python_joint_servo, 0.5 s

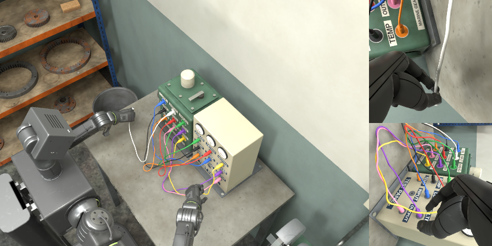R joints 58 91 -71 132 74 -24 -50, 458 -265 207, 72 -9 -69, 14 99 1, 9, tips 13 24 105, 12 55 106, 5 36 62, -8 34 55, -18 33 50. L joints -11 24 3 120 7 -48 -45, 491 337 59, 52 60 -60, -76 66 0, 0, tips 11 -30 105, 15 -44 106, 6 -37 54, -8 -35 48, -18 -34 44. Torso joints 791. Base. Camera 72 -688 1464, 34 47 -81, 80 -60 -1
right.servo_j([1.020, 1.583, -1.237, 2.310, 1.290, -0.419, -0.881])
right.gripper.move(0.009)
right.move_thumb(0.013, 0.024, 0.105)
right.move_index(0.012, 0.055, 0.106)
right.move_middle(0.005, 0.036, 0.062)
right.move_ring(-0.008, 0.034, 0.055)
right.move_little(-0.018, 0.033, 0.050)
left.servo_j([-0.191, 0.424, 0.050, 2.091, 0.126, -0.845, -0.793])
left.gripper.move(0.000)
left.move_thumb(0.011, -0.030, 0.105)
left.move_index(0.015, -0.044, 0.106)
left.move_middle(0.006, -0.037, 0.054)
left.move_ring(-0.008, -0.035, 0.048)
left.move_little(-0.018, -0.034, 0.044)
torso.move(0.791)
base.move(0.000, 0.000, 0.000)

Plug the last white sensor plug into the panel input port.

right.servo_j([1.019, 1.584, -1.238, 2.311, 1.287, -0.418, -0.879])
left.servo_j([-0.266, 0.594, 0.058, 2.195, 0.374, -0.808, -0.880])
left.gripper.move(0.001)
left.move_thumb(0.013, -0.042, 0.101)
left.move_index(0.015, -0.033, 0.102)
left.move_middle(0.006, -0.037, 0.053)
left.move_ring(-0.009, -0.036, 0.048)
left.move_little(-0.018, -0.035, 0.043)
